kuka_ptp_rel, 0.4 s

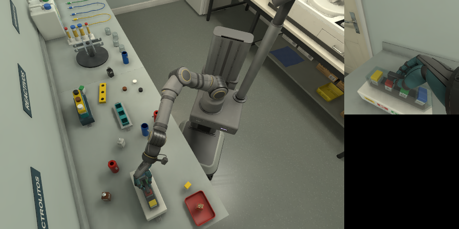R joints 61 54 66 80 -71 30 79, 662 -166 137, 43 41 -80, 69 -72 0, 12, tips 13 26 104, 18 50 105, 4 51 105. Torso joints 516. Base. Camera 849 -17 1041, -53 -15 -84, -33 94 4

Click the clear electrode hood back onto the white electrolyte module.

PTP_REL {A1 0.26, A2 -0.40, A3 1.24, A4 -0.80, A5 1.26, A6 1.44, A7 -1.38}
GRIP(24.9)
SET_thumb({thumb_x -0.3, thumb_y -9.3, thumb_z 0.2})
SET_index({index_x 0.1, index_y 10.1, index_z 0.1})
SET_middle({middle_x -0.5, middle_y 8.9, middle_z 0.2})
